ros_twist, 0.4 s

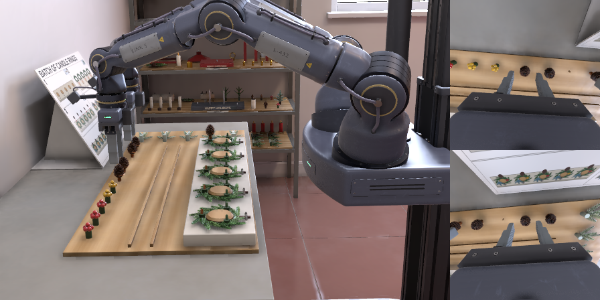R 634 -169 78, 0 0 -100, -1 -100 0, 46. L 635 22 75, 0 0 -100, -1 -100 0, 46. Base. Camera 373 1280 459, 0 -96 -29, -100 0 -2

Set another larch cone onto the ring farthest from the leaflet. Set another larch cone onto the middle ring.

right_twist: {linear: {x: -0.002, y: 0.000, z: -0.004}, angular: {x: 0.00, y: 0.00, z: 0.00}}
right_gripper: {position: 0.046}
left_twist: {linear: {x: 0.000, y: 0.000, z: 0.000}, angular: {x: 0.00, y: 0.00, z: 0.00}}
left_gripper: {position: 0.046}
cmd_vel: {linear: {x: 0.000, y: 0.000}, angular: {z: 0.000}}
